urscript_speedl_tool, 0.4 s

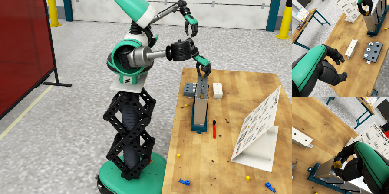R 354 788 1714, 1 100 -1, 98 -1 -22, 18, tips 13 30 124, 24 62 125, 6 63 125, -10 43 56, -22 42 51. L 316 655 2100, -1 100 0, -70 0 72, 29, tips 15 -25 125, 24 -68 125, 7 -69 125, -10 -40 66, -22 -39 60. Base. Camera 1012, 0 49 87, 100 0 0

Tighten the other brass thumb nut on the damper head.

speedl(in_tool([0.000, 0.000, 0.000, 0.00, 0.00, 0.00]), a=5) # right
rq_move(195) # right
set_thumb([-0.012, -0.042, 0.010]) # right
set_index([0.003, 0.024, 0.004]) # right
set_middle([0.000, 0.022, 0.005]) # right
set_ring([0.000, 0.000, 0.000]) # right
set_little([0.000, 0.000, 0.000]) # right
speedl(in_tool([0.000, 0.000, 0.000, 0.00, 0.00, 0.00]), a=5) # left
rq_move(178) # left
set_thumb([0.000, 0.000, 0.000]) # left
set_index([0.000, 0.000, 0.000]) # left
set_middle([0.000, 0.000, 0.000]) # left
set_ring([0.000, 0.000, 0.000]) # left
set_little([0.000, 0.000, 0.000]) # left
set_base([0.000, 0.000, 0.000])
